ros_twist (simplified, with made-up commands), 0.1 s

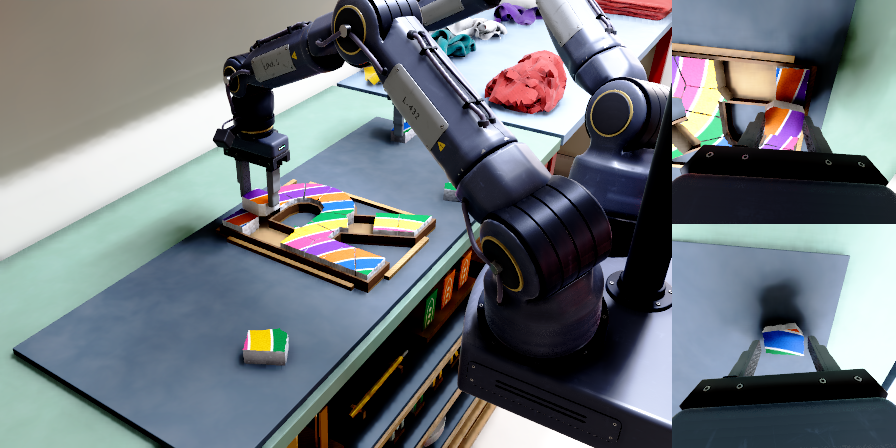R 569 -428 46, 0 0 -100, 15 -99 0, 67. L 612 36 69, 0 0 -100, 100 0 0, 53. Base. Camera -104 866 675, 47 -71 -52, -83 -55 -1

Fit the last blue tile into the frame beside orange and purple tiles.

right_twist: {linear: {x: 0.001, y: -0.007, z: -0.023}, angular: {x: 0.00, y: 0.00, z: 0.00}}
right_gripper: {position: 0.067}
left_twist: {linear: {x: 0.001, y: 0.002, z: 0.032}, angular: {x: -0.08, y: -0.06, z: 0.00}}
left_gripper: {position: 0.049}
cmd_vel: {linear: {x: 0.000, y: 0.000}, angular: {z: 0.00}}
